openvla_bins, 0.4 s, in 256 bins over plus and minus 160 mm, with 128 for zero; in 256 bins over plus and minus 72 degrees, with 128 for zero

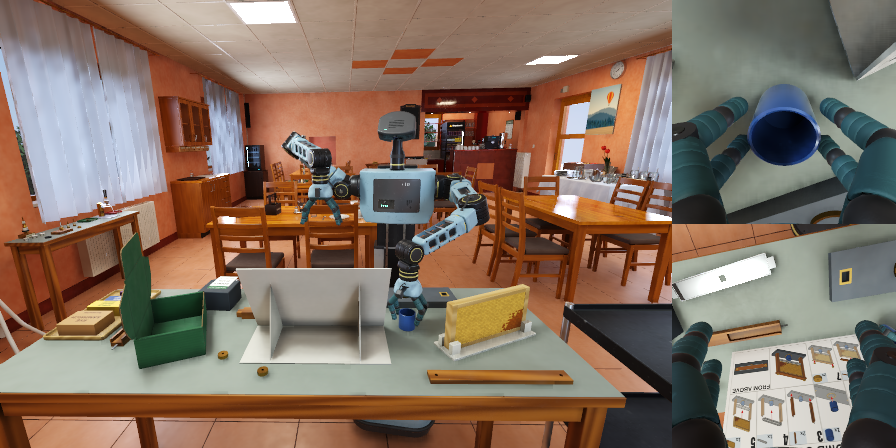R -53 -14 1181, 2 97 24, 98 3 -19, 112, tips 19 -66 131, 19 66 131, -19 66 131, -19 -66 131. L 232 300 1060, 2 97 24, -85 -11 51, 57, tips 19 36 131, 19 -37 131, -19 -37 131, -19 37 131. Base. Camera 590, -2 -97 -24

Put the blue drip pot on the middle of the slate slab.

128 128 128 128 128 128 255 128 128 128 128 128 128 128 128 128 128 128 128 128 128 128 128 128 128 69 128 116 128 128 140 128 128 140 128 128 116 128 128 128 128
